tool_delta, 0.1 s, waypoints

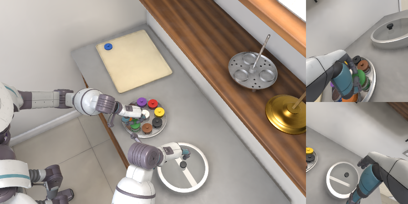R 62 1081 403, 0 100 0, 92 0 40, 119, tips 21 -14 152, 30 130 154, 6 130 155. L -100 1277 691, 7 100 2, -96 7 -26, 1, tips 24 -41 133, 27 -70 135, 9 -55 79. Base. Camera 1353, 0 84 54, 100 0 0

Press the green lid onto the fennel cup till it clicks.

R500500500 L500500501500500500499t501493497i501506497m500500500 B500500500
